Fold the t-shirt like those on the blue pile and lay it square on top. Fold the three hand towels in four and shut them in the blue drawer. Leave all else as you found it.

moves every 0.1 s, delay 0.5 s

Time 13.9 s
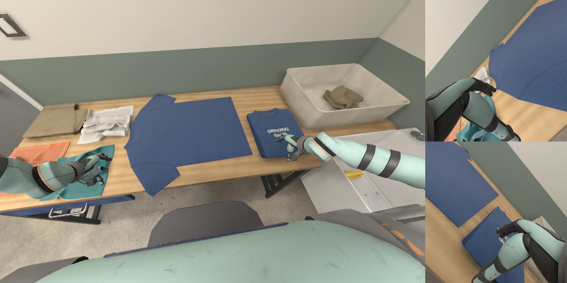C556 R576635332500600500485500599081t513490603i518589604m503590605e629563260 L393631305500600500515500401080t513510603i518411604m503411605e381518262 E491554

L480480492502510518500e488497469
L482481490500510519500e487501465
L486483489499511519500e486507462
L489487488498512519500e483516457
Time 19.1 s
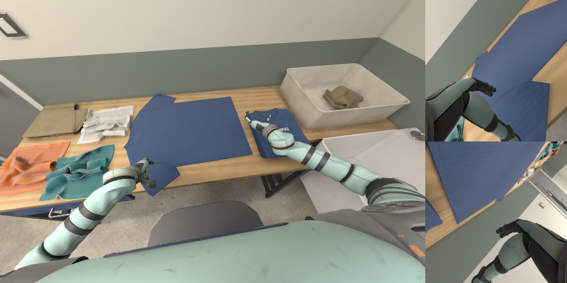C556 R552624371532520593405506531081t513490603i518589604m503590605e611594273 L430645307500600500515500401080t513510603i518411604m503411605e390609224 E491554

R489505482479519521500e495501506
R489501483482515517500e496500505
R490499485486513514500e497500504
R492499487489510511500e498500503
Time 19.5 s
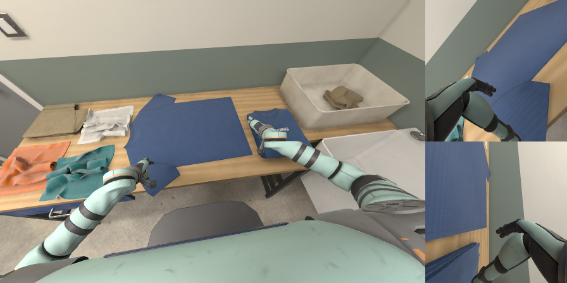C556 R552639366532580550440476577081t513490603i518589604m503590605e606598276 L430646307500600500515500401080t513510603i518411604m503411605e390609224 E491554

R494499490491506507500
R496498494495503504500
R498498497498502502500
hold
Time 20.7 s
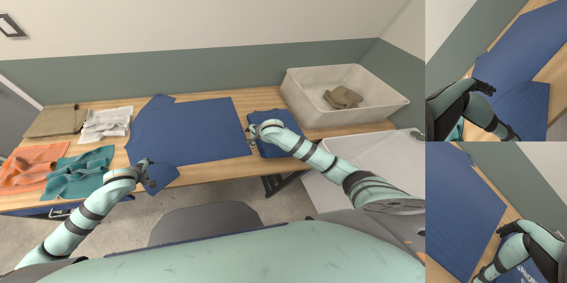C556 R544644352500600500486500599081t513490603i518589604m503590605e603599279 L430646307500600500515500401080t513510603i518411604m503411605e390609224 E491554

R500513499t500502500i500497500m500496500 L500512498t500506498i500497498m500504499
R501512500500499500500t500500499i500498499m500496499 L499512499t500502499i500501499m500505500
R501513500t500502500i500496500m500494500 L499511499t500496500i500503500m500502500
R500513500t500502500i500496500 L499511499t500481500i500512501m500506500
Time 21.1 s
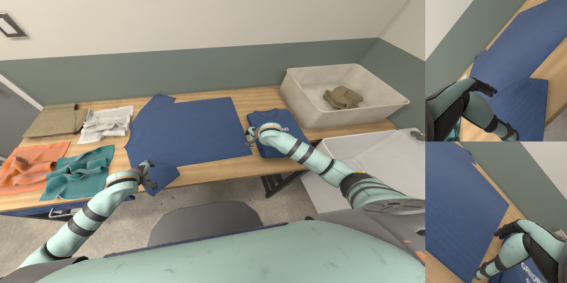C556 R544649353500600500486500599072t513499606i518581606m503585606e602600278 L430651307500600500515500401072t513501606i518418606m503414605e391609223 E491554

R500513499t500503500i500495500m500495500 L500511498t500496500i500504500
R501512499m500495500 L499511498t500498500i500504500m500505500
R501511500i500496500m500495500 L499511499t500503499i500501499m500505500
R501509500t500502500i500496500m500495500 L500508499t500494499i500502500m500502500
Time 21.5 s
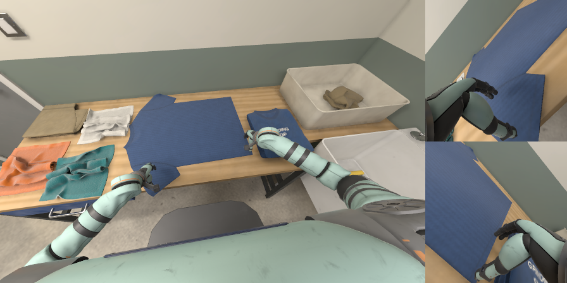C556 R544655353500600500485500599069t513499605i518580606m503582605e600602278 L430657307500600500515500401067t513500605i518420605m504420605e392610222 E491554

R501506499t500502500m500496500 L500505499t501480497i500511499m500505499
R500502499t500502500 L500502499t500497500i500503500m500502500
Rt500503500 Lt500506500i500499500m500501500
hold
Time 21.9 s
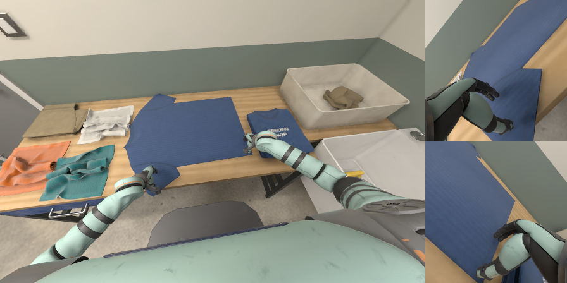C556 R544662353500600500485500599060t513502605i518575605m504576605e599604277 L429662307500600500515500401052t513491605i518427606m504426605e393610221 E491554

Rt500503500 Li500497500
R500499500t500503500i500496500m500498500
R500501501t500500499i500500499m500499500 L500500500
R500503502t500506500i500495500m500497500 L500502501
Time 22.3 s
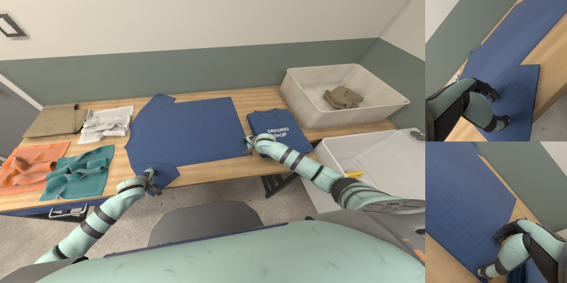C556 R545665353500600500485500599054t513504605i518571605m504571605e597605277 L429666307500600500515500401035t513480603i518434605m504430605e393611221 E491554

Rt500500499i500502500m500501500
R499499500m500501500
Rt500498500
hold
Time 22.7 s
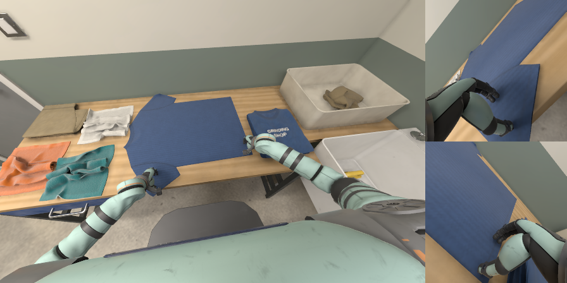C556 R545665354500600500485500599051t513507605i518570605m504571605e597605277 L429666307500600500515500401049t513491604i518429605m504430605e393611221 E491554

L500499499
R501499499
R501500499 L500500499
hold
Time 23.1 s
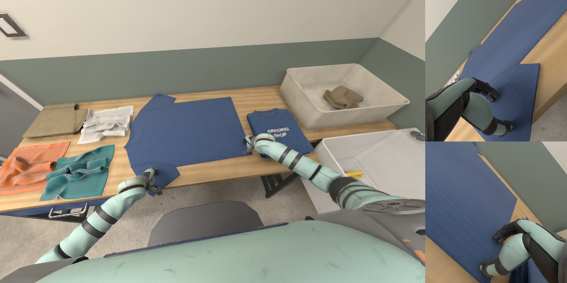C556 R544667354500600500485500599048t513509604i518569605m504570605e596605277 L429667307500600500515500401049t513492604i518429605m504430605e394611221 E491554

hold
hold
R500499499 L500499499
R500500499 L500500499
hold
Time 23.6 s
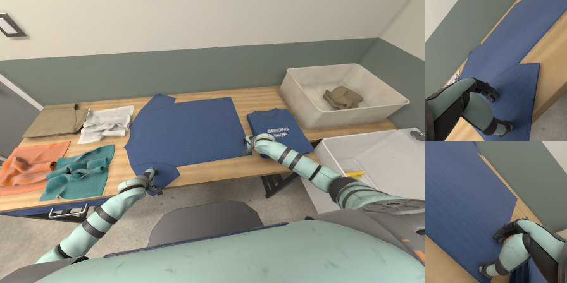C556 R545667354500600500485500599050t513508605i518570605m504571605e596605277 L429667307500600500515500401049t513492604i518429605m504430605e394611222 E491554

hold
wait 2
R500499500 L500499499
L500500499
R500499499 Le498499502
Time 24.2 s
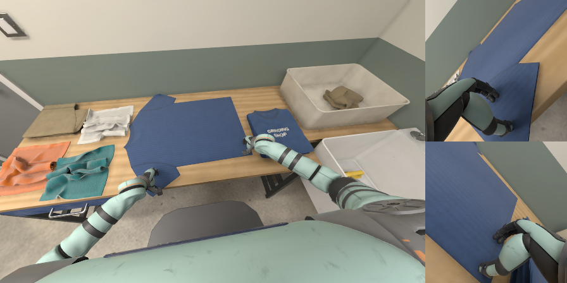C556 R545667354500600500485500599050t513508605i518570605m504571605e596606277 L429667307500600500515500401049t513492604i518429605m504430605e394611221 E491554

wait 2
R500500499 Lm500499500
L500500499
R500500499
Lm500499501
Lt500500501
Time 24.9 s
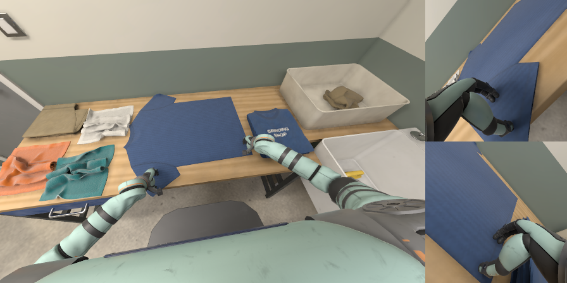C556 R545668354500600500485500599050t513508605i518570605m504571605e596606277 L429668307500600500515500401049t513492604i518429605m504430605e393611222 E491554

hold
hold
L500501500i500501500m499499500
Lt500501500
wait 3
Rt500506500i500496500m500498500 Lm501500500
Rt501520497i500487499m500493499 Lt501485498i500511499m501505499
Rt502533492i499478496m500488498 Lt502469493i499521497m500511498
Rt502531490i499478495m500487497 L500501499t504459486i499528493m500515497
Rt501518494i500485496m500489498 Lt503467487i499524493m500515497
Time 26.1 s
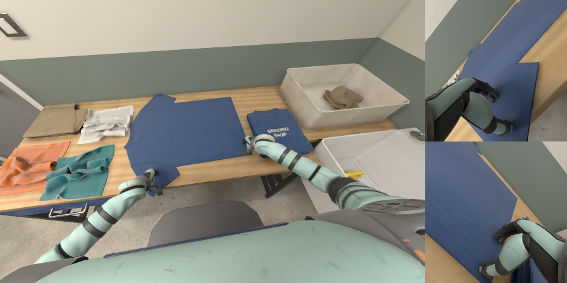C556 R545668355500600500485500599050t513508605i518571605m504571605e596606277 L429668307500600500515500401049t513492605i518430605m503430605e393611222 E491554

Rt500501501i500496500m500494500 Lt501487495i500513496m500511498
Rt499495503i500499501 Lt500499501i500506499m500506500
Rt499494503i500501501m500500501 Lt500501502i501504500m500501502
Rt499489504i500505502m500504502 Lt499509504i501497501m500496502
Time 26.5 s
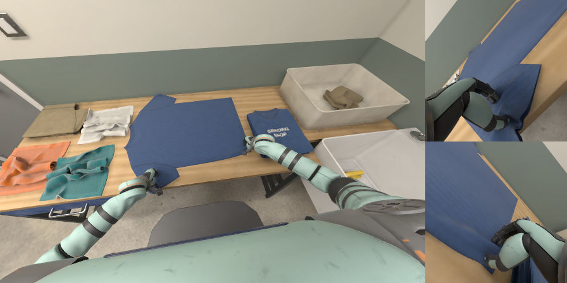C556 R545668354500600500485500599017t514530601i517556604m504563604e596606277 L429668307500600500515500401022t514474602i517442604m504437604e393611222 E491554

Rt499484504i501510502m500507502 Lt498518504i501489502m500491502
Rt499484503i501511502m500507502 Lt498520504i500486502m500489502
Ri501511501m500507501 Lt499519503i500486502m500490502
Rt500492500i500508500 Lt500515501i500489501m500492501
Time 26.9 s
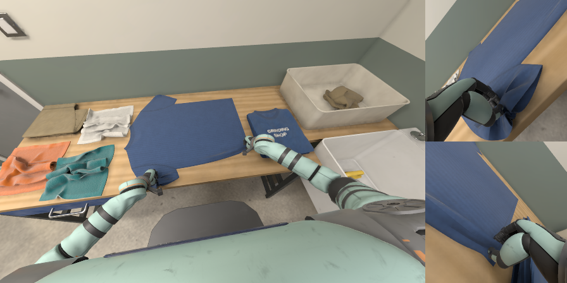C556 R545668354500600500485500599006t514535600i517551603m504555603e596606277 L429668307500600500515500401001t514462599i517450603m503448602e393611222 E491554

Rt500495500i500506500m500504500 Lt500511501i500492501m500494501
Rt500496500i500504500m500503500 Lt500508500
Rt500506499i500499500m500499500 Lt500494500i500501500m500500501
Rt502521496i500488498m500494499 Lt501478496i500511498m500506499
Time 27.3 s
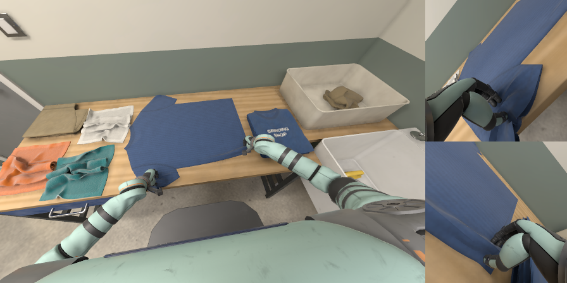C556 R545668354500600500485500599028t513520604i518559605m504561605e596606278 L429668307500600500515500401024t513478604i518442604m504440604e393611222 E491554

Rt503535488i499479495m500489497 Lt503464489i500521495m500511497
Rt505538483i499475492m500486496 Lt505460482i500525492m500514496
Ri499481493m500488497 Lt504471484i499521492m500512496
Rt502514494i500488496m500493499 Lt502486494i499512496m500507499
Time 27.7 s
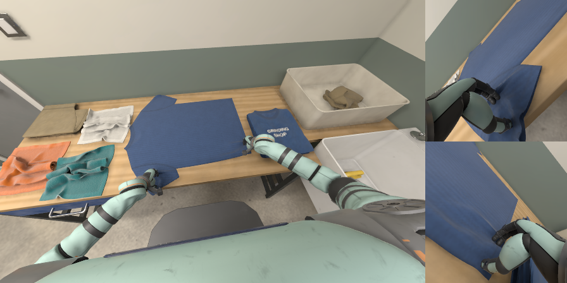C556 R545668354500600500485500599038t512514605i518565605m504564605e596606277 L429668307500600500515500401041t512488605i517435605m504435605e393611222 E491554

Rt502513494
Rt501510496i501489497m500495499 Lt502490496i501511497m500504500
Rt502516492i500484494m500492497 Lt503483492i500517494m500507498
Rt501514494i499486495m500493498 Lt502486493i500515494
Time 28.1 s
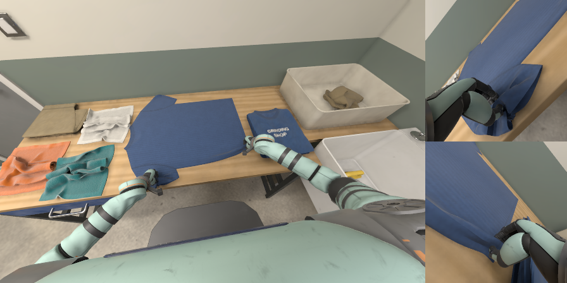C556 R545668354500600500485500599002t514539599i517552603m504554602e596606277 L429668307500600500515500401001t514461598i518449603m504446602e393611222 E491554

Rt503522487i499480491m501490496 Lt504479488i500521491m501510497
Rt503524485i499478490m501489495
Rt504525484m501488495 Lt504477486i500522490m501510496
Ri503477490 Lt505475485i501523489m500510496
Lt505475484m500510495
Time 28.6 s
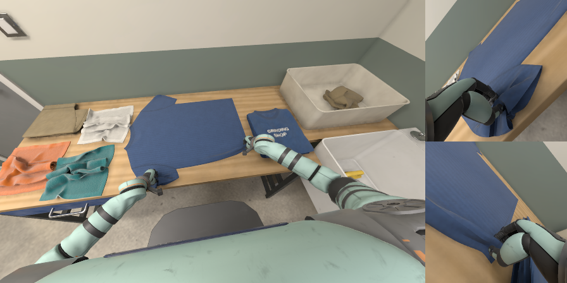C556 R545668354500600500485500599001t515539600i518552604m503553604e596606277 L429668307500600500515500401000t514460599i517448604m503448603e393611222 E491554

Ri502476489m500488495 Li499524488
Rt503526483 Lt503475483i499525488m501510495
Rm500487494
Rt504527483i500476488
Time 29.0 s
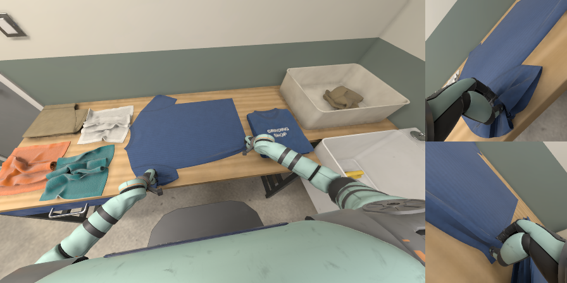C556 R544668354500600500485500599000t513539600i514552604m504552604e596606277 L429668307500600500515500401000t513460600i516449604m504450604e393611222 E491554

hold
hold
R500495499 L499496498t503474483
R499490498i499475488 L500491498
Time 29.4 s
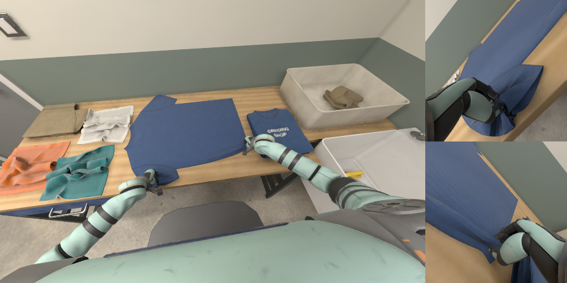C556 R545668354500600500485500599000t514539601i517552605m504551605e596606277 L429668307500600500515500401000t515460600i518448605m504452603e393611222 E491554

R500488498 L500488498
R500487497e505495501 L500487497i499526487
R500487497t503528482m500486494e505495502 L501487497
R501487497e505496501 L501487497
